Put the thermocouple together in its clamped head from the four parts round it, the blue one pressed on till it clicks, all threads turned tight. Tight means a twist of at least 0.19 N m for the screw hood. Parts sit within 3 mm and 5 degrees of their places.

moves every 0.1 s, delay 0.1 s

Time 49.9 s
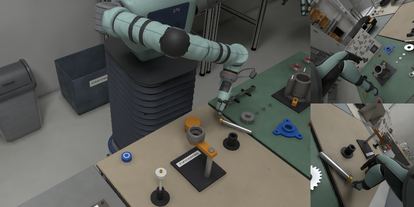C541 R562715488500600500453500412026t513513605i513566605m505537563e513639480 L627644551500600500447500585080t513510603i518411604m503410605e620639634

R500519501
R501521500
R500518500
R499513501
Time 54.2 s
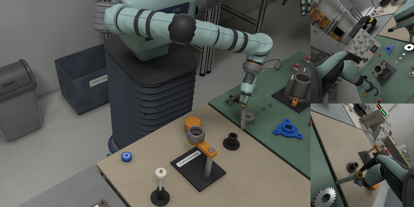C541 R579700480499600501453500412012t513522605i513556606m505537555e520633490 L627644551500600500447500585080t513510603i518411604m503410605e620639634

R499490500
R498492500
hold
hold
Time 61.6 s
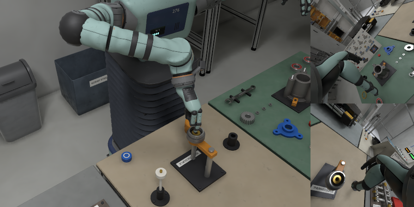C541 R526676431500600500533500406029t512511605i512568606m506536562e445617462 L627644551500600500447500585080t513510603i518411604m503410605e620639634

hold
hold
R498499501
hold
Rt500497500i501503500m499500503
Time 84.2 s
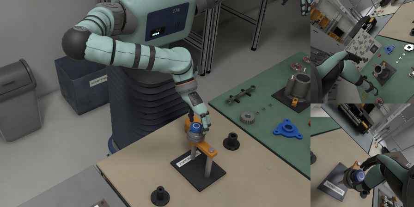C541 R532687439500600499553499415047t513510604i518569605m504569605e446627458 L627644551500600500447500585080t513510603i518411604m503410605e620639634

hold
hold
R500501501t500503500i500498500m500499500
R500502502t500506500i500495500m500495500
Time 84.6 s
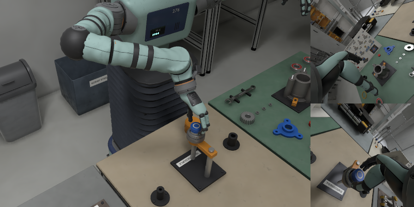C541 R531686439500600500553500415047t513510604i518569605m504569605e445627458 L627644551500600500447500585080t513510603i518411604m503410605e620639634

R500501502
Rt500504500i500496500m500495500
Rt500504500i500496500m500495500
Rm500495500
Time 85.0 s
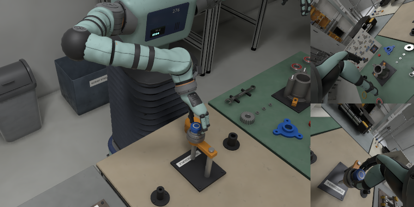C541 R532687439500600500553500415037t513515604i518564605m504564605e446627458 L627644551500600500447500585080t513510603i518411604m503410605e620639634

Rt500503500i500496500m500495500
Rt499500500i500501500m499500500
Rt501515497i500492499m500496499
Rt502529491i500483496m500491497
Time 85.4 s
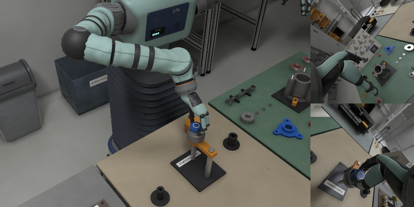C541 R532687439500600500553500415032t513516604i518561605m503561605e446627458 L627644551500600500447500585080t513510603i518411604m503410605e620639634

Rt504537484i499476492m501486495
Rt503532487i499479493m501487495
Rt502526491i499482495m501487496
Rt502525492
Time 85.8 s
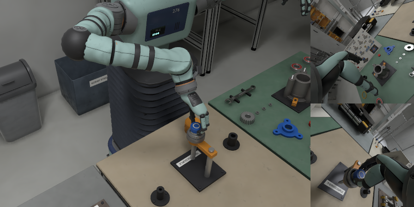C541 R532687439500600500553500415027t513521604i518560605m503562605e446627458 L627644551500600500447500585080t513510603i518411604m503410605e620639634

Rt502525491
Rt502526491
hold
R498499501499500499500
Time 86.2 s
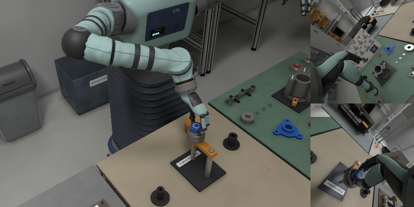C541 R532687439500600500553500415028t513520604i518559605m504561605e446627458 L627644551500600500447500585080t513510603i518411604m503410605e620639634

R499500501
R499502502498500500500
R499503502t502528489i499482494
R499505501t503532487i499480493m500486495
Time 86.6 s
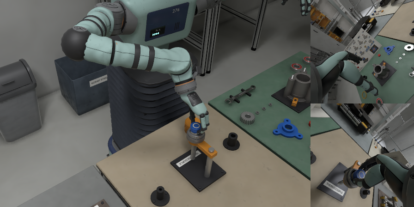C541 R532687440501600497553497415028t513520604i518559605m504561605e446627458 L627644551500600500447500585080t513510603i518411604m503410605e620639634

R498508501t504535485i498477492m500484495
R498509500t504536483i498477491m501484494
R497510500t503535484
Rt502534484
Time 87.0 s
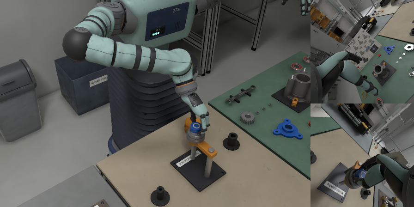C541 R533689440501600497553497415024t515522604i517557604m503561605e446628458 L628644552500600500447500585080t513510603i518411604m503410605e620639634

R496507499
hold
hold
R497502500t500518494i499489497m501491498
R497498500t500499500i500499500m500499500
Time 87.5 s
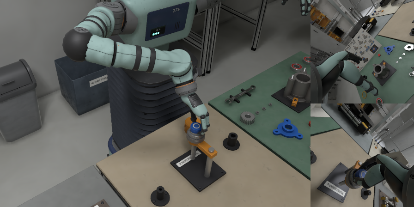C541 R533689440501600497553497415024t515522604i518557604m503561605e446628458 L627644552500600500447500585080t513510603i518411604m503410605e620639634

R497498500i500501500m500501500
Rt500499500i500501500m500501500
Rt500499500i500501500m500502500
R498499501500500499500t500498500i500502500m500502500
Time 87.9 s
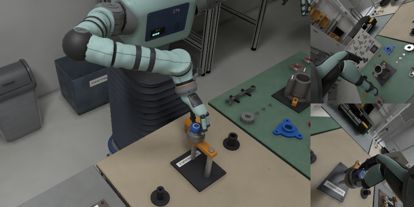C541 R532689440500600497553498415030t516519604i519560605m503563605e446628458 L627644551500600500447500585080t513510603i518411604m503410605e620639634

Rt499491500i499508500m500508500
Rt498492500i499510500m501509500
Rm501505500
Ri500501500m501499500
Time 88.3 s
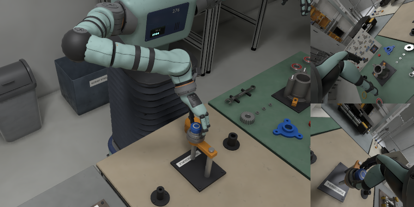C541 R532689440501600497553497415045t514512604i518568605m503571605e446628458 L627644551500600500447500585080t513510603i518411604m503410605e620639634

Rt499499500m500496500
hold
hold
R499486502t499494500i500506500m500505500
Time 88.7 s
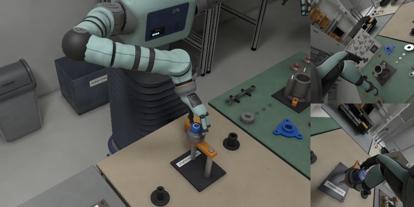C541 R532689440501600497553497415045t513511604i518568605m503568605e446628458 L627644551500600500447500585080t513510603i518411604m503410605e620639634

R499475506t499489500i500512500m500511500
R500476517t500487500i500512500m500512500
R501484530i500508500
R502499541501500501500m500504500
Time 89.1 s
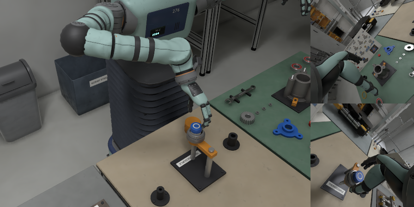C541 R532681445501600497553497415067t513500604i518580605m503579605e445624459 L627644551500600500447500585080t513510603i518411604m503410605e620639634

R502514547
R502525546
R502532544501500500500
R502537539
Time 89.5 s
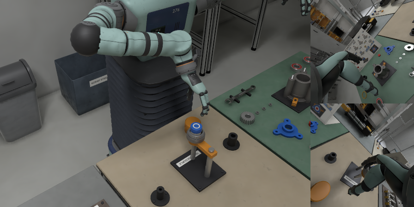C541 R534688465501600498553498415073t513497604i518582605m503582605e452624458 L627644551500600500447500585080t513510603i518411604m503410605e620639634

R501541533502500500500
R500540525
R499535516
R499523508
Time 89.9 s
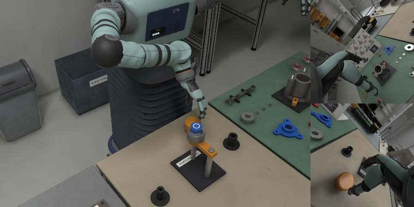C541 R535706478500600500553499415073t513497604i518582605m503582605e465632456 L627644551500600500447500585080t513510603i518411604m503410605e620639634

R499513502e506506500
R498505501
hold
R499499500
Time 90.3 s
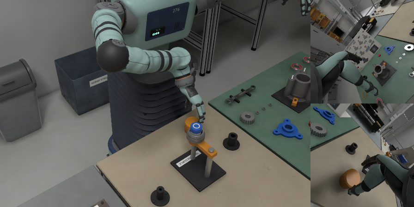C541 R535712479501600500553500415073t513497604i518582605m503582605e469636456 L627644551500600500447500585080t513510603i518411604m503410605e620639634

hold
R499500500
R499508501e509495502
R499517501t500505500i500496500m500497500e518489505
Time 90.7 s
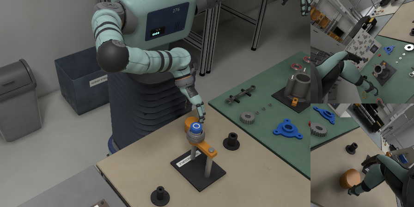C541 R535712479501600500553500415073t513497604i518582605m503582605e469636456 L627644551500600500447500585080t513510603i518411604m503410605e620639634

R500520501t500511500i500491500m500492500e523486507
R499519500t500514500i500487500m500488500e526486510
R498514500t500507500i500494500m500489500e520490508
R498507500t500505500i499500500m500495500e513493506
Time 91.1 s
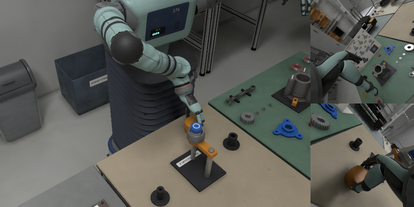C541 R535721479501600500553500415053t513507604i518572605m503573605e479631460 L628644551500600500447500585080t513510603i518411604m503410605e620639634

R498503500t500511500i499493500m500498500
Rt501523497i500485499m500495499
Rt501532493i500479497m500491498
Rm500490498
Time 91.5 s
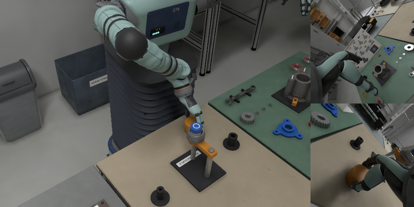C541 R535723479501600500553500415051t514509604i518571605m503572605e482629461 L627644551500600500447500585080t513510603i518411604m503410605e620638634

Rt501531493i499478497m501489498
Rt501531493
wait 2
R499487500500498500500
R499473499500495500500
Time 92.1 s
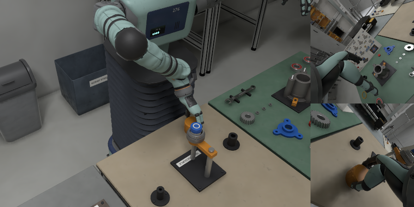C541 R535722479500600500553500415050t513509605i518571605m504572605e482629461 L627644551500600500447500585080t513510603i518411604m503410605e619639634

R499460497500493500500
R498450494500491500500
R498446489500490500500
R497448484500490500500
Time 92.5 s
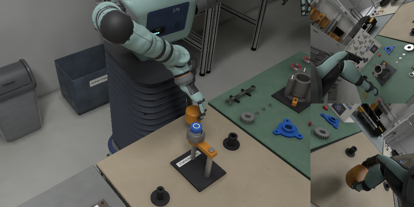C541 R535704476500600500563500422050t513509604i518571605m504572605e472616462 L627644551500600500447500585080t513510603i518411604m503410605e620639634

R497451479500489501500
R497453473500489501500
R497457466500490500500
R496463461500490499500
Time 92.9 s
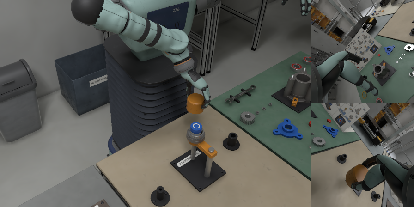C541 R534683466499600500575501433050t512509604i518571605m504572605e454605467 L627644551500600500447500585080t513510603i518411604m503410605e619639634

R495471456500490500500
R495480454500490500500
R495493459499491500500
R496503467499493500500
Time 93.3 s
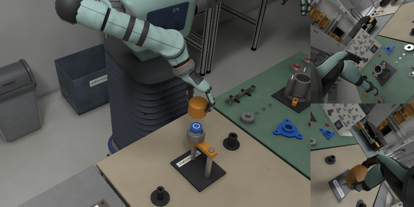C541 R533673447500600501584500445050t512509604i518571605m504572605e443605468 L627644551500600500447500585080t513510603i518411604m503410605e619639634

R497507480500496500500
R498507493500498500500t503532492
R498503499499499500500
hold
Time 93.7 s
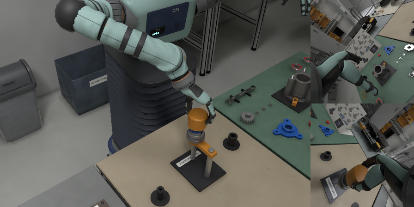C541 R532676439500600501587501450050t512509604i518571605m504572605e443609466 L627644551500600500447500585080t513510603i518411604m503410605e619639634

hold
R499499501
R499500501
R500506502501500500500
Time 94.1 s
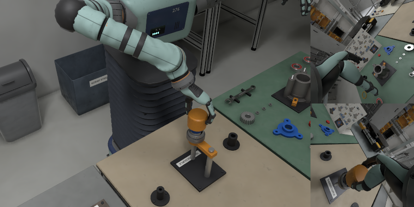C541 R532677439500600500587500451050t513509604i518571605m504572605e443609466 L627644551500600500447500585080t513510603i518411604m503410605e619639634

R500512502502500499500
R500513502t504532492
R499511501
R499508501e505501499
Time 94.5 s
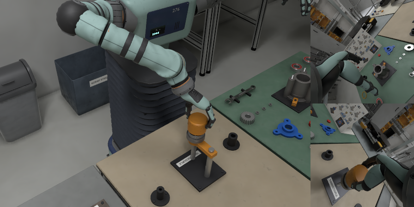C541 R532682440500600502587501450050t513509605i518571605m504572605e444611465 L627644551500600500447500585080t513510603i518411604m503410605e619639634

R499505501
R499503501499500500500
R499501501498500500500
hold
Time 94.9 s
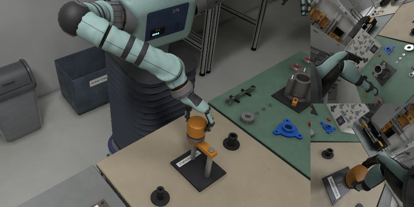C541 R532685439500600501587500450050t514509605i518571606m503572605e445611464 L627644551500600500447500585080t513510603i518411604m503410605e620639634

hold
R500500501500513500500
R500500501500527500500
R501500501500539500500
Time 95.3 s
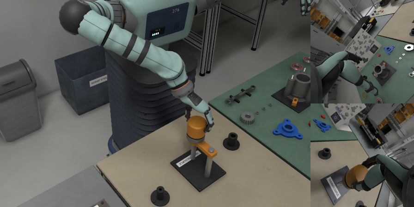C541 R532685439500600500579500439050t513509604i518571606m504572605e446610465 L627644551500600500447500585080t513510603i518411604m503410605e620639634

R501500500500548500500
R501500499500552500500
R501500499499553501500
R500500499499552501500
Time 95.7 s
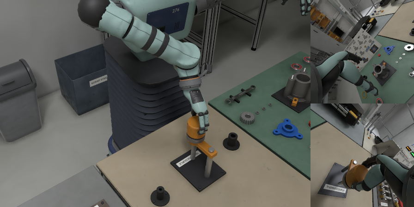C541 R533685439501600501520501402050t513509604i518570606m504572605e459606466 L627644551500600500447500585080t513510603i518411604m503410605e620639634

R499500499500552500500
R499500499500553500500
R498500499500552501500
R498500499500552501500
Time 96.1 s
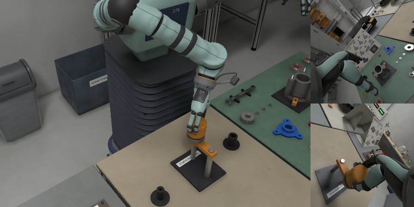C541 R533685438501600500445501417050t512509604i518571606m504572605e478606469 L627644551500600500447500585080t513510603i518411604m503410605e620639634

R498500500500552500500
R497500500500552500500
R497500500500552501500
R497500501500552500500
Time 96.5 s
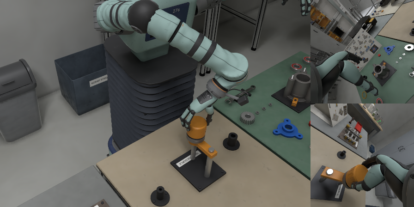C541 R532685438500600500402500480050t513509604i518571606m504572605e491613471 L627644551500600500447500585080t513510603i518411604m503410605e620639634

R497500501500552500500
R497500502500552500500
R497500502500552500500
R497500502500552500500
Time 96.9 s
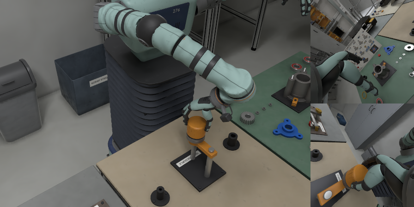C541 R532685438500600500417500556050t514509604i519571606m504572605e497623470 L627644551500600500447500585080t513510603i518411604m503410605e620639634

R497501503500552500500
R497501503500552499500
R497500503501552499500
R498500503501553499500
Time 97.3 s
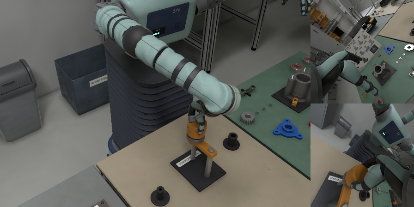C541 R531685438500600499480501598050t514509604i518571606m504572605e487628463 L627644551500600500447500585080t513510603i518411604m503410605e620639634

R498500503500553499500
R498500503500552499500
R499500503501552499500e451493497
R500500503501553499500
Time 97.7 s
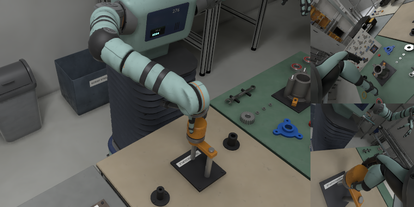C541 R531685439499600499556501583050t513509604i518570605m504572605e464627457 L627644551500600500447500585080t513510603i518411604m503410605e620639634

R500501503500551499500t503525496i499485498m500493500
R500500503500543499500t501509500i499495500m500497500
R500500502500533499500t500499500i500501500m500501500
R500500502500519499500t501499500i500501500
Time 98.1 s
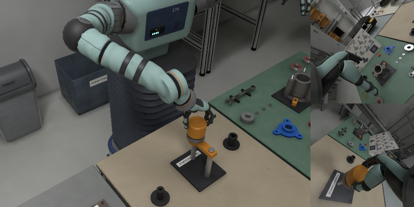C541 R531685439499600500596501528052t512507605i518571605m503572605e448621460 L627644551500600500447500585080t513510603i518411604m503410605e619639634

R499500501500504499500t501499500i500502500m500502500
R498500501500487500500t501499500i500503500m500503500
R498499501500475500500t501495500i500506500m500506500
R499498500500475499500t500493500i500506500m500506500
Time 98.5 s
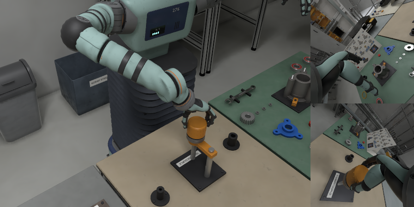C541 R531686440500600500595500531057t513505604i518574606m503575605e446621460 L627644551500600500447500585080t513510603i518411604m503410605e619639634

R499498500500479499500t500496500i500503500m500503500
R499499501500482500500m500499500
R498499501500482500500
R498499500500482500500t499501500m500499500
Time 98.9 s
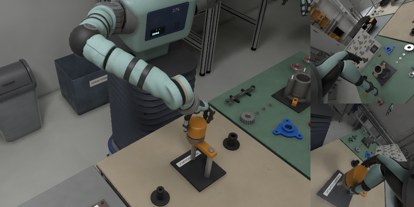C541 R531686440501600500581500559066t513500605i518578606m503578605e451625458 L627644551500600500447500585080t513510603i518411604m503410605e619639634

R499499500500480500500
R498499499500467501500
R498499499499453501500
R500499500500448500500
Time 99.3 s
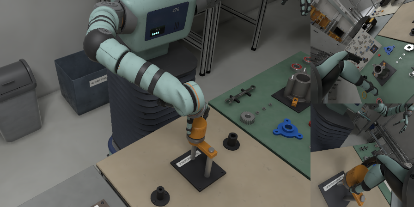C541 R531686439500600500548500588065t512501605i518578606m503578605e461628457 L627644551500600500447500585080t513510603i518411604m503410605e619639634

R500499500500447500500
R499498500499446501500
R499498500499446501500
R500498500499446501500
